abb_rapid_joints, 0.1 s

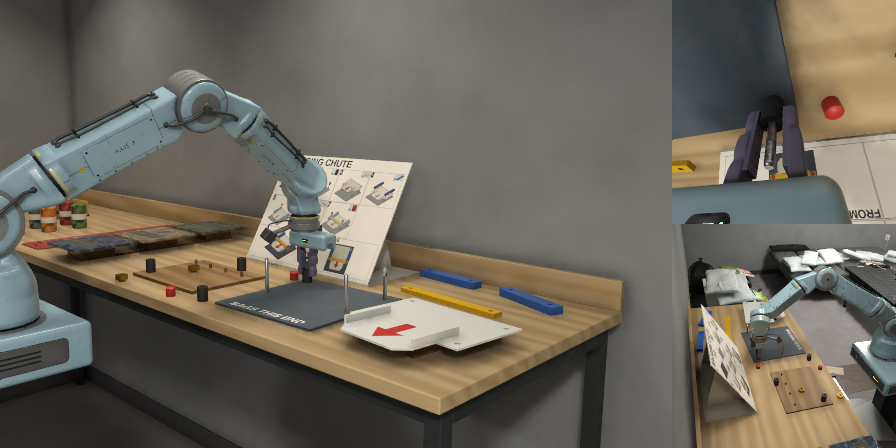R joints 20 56 19 75 -36 61 -16, 682 -100 36, 1 1 -100, -5 100 1, 20. Torso joints 488. Base. Camera -348 -1204 379, 71 69 -16, 70 -71 1
MoveAbsJ [19.7,56.1,19.5,74.6,-36.3,61.1,-15.7], vmax, fine, tool0;
g_MoveTo 20.1;
Set_torso [487.9];
Set_base [0.0,0.0,0.0];

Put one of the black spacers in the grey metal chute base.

MoveAbsJ [19.7,56.2,19.4,74.6,-36.3,61.1,-15.6], vmax, fine, tool0;
g_MoveTo 34.3;
